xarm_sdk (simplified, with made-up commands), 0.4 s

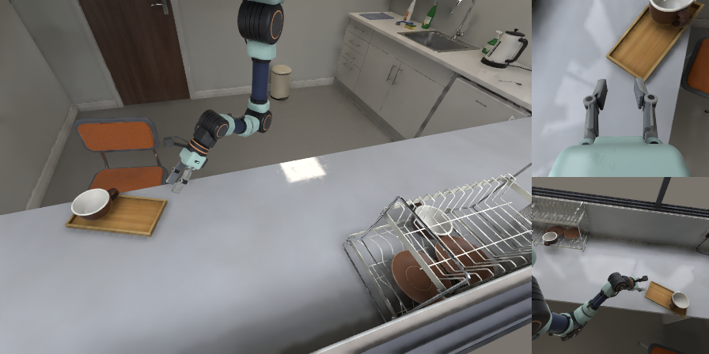R 269 -362 121, 32 -68 -66, -94 -30 -15, 45. Base. Camera 833 -256 710, -64 24 -73, 30 95 4
arm.set_servo_cartesian([268.8, -361.9, 121.1, -167.6, -47.1, -81.3])
arm.set_gripper_position(395)
base.move(0.0, 0.0, 0.0)

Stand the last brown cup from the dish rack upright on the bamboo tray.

arm.set_servo_cartesian([308.8, -263.8, 125.2, -167.2, -46.5, -74.6])
